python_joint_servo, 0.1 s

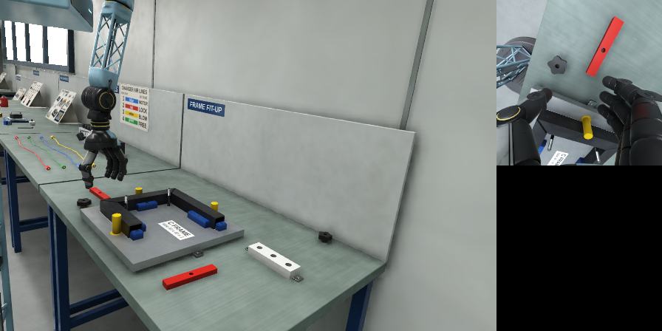R joints -68 75 7 116 31 -17 -9, 179 443 107, 4 4 -100, 65 75 5, 87, tips 0 -62 176, 30 49 178, 0 48 178, -30 48 178. Torso joints 966. Camera 277 -772 481, 34 91 -24, 94 -32 10
arm.servo_j([-1.191, 1.316, 0.127, 2.031, 0.538, -0.291, -0.160])
arm.gripper.move(0.087)
arm.move_thumb(0.000, -0.062, 0.176)
arm.move_index(0.030, 0.049, 0.178)
arm.move_middle(0.000, 0.048, 0.178)
arm.move_ring(-0.030, 0.048, 0.178)
torso.move(0.966)

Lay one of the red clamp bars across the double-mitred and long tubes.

arm.servo_j([-1.312, 1.339, 0.071, 1.881, 0.754, -0.158, -0.053])
arm.gripper.move(0.067)
arm.move_thumb(0.000, -0.051, 0.176)
arm.move_index(0.030, 0.037, 0.178)
arm.move_middle(0.000, 0.036, 0.178)
arm.move_ring(-0.030, 0.036, 0.178)
